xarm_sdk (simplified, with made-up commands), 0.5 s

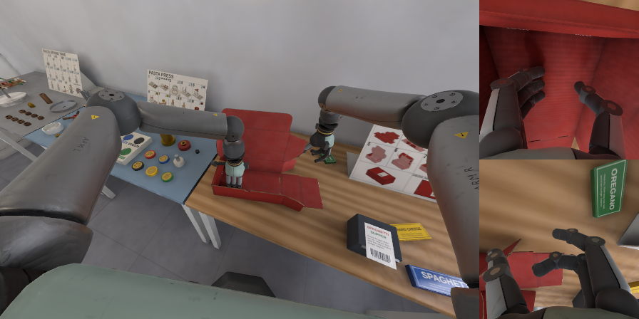R 687 -266 75, 0 -9 -100, 10 -99 9, 59, tips 0 -98 131, 23 -1 140, 0 -22 97, -23 0 140. L 557 87 24, 17 0 -99, 98 -2 17, 48, tips 0 34 145, 23 -31 145, 0 -31 145, -23 -31 145. Base. Camera 131 12 629, 66 9 -75, 14 -99 0
right.set_servo_cartesian([686.9, -265.8, 75.0, 175.1, 0.4, 5.5])
right.set_gripper_position(397)
right.move_thumb(0.0, -98.3, 130.8)
right.move_index(23.0, -0.6, 140.2)
right.move_middle(0.0, -21.6, 97.3)
right.move_ring(-23.0, -0.3, 140.4)
left.set_servo_cartesian([556.6, 87.1, 24.1, 170.1, -0.2, 89.1])
left.set_gripper_position(323)
left.move_thumb(0.0, 34.4, 145.2)
left.move_index(23.0, -30.6, 145.4)
left.move_middle(0.0, -31.2, 145.1)
left.move_ring(-23.0, -30.7, 145.2)
base.move(0.0, 0.0, 0.0)

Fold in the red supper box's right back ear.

right.set_servo_cartesian([686.9, -263.8, 44.1, 176.6, 0.0, 5.7])
right.set_gripper_position(399)
right.move_thumb(0.0, -98.3, 130.6)
right.move_index(23.0, -0.3, 140.3)
right.move_middle(0.0, -21.5, 97.6)
right.move_ring(-23.0, 0.0, 140.5)
left.set_servo_cartesian([557.1, 87.8, 5.8, 169.7, -0.3, 89.1])
left.set_gripper_position(350)
left.move_thumb(0.0, 34.8, 145.2)
left.move_index(23.0, -35.5, 147.5)
left.move_middle(0.0, -35.1, 147.8)
left.move_ring(-23.0, -35.5, 147.9)
base.move(-0.3, 0.1, 0.0)
